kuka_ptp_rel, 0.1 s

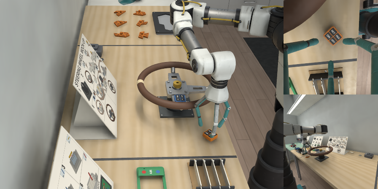R joints 89 28 -98 125 -96 84 136, 303 -10 72, 0 0 -100, -79 62 0, 68, tips 0 -41 200, 35 20 200, -35 21 200. Torso joints 382. Base. Camera 675 1003 957, -8 -81 -58, -100 8 2

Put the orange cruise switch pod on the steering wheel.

PTP_REL {A1 -0.78, A2 0.47, A3 -1.06, A4 0.30, A5 -1.43, A6 -0.73, A7 0.30}
GRIP(68.9)
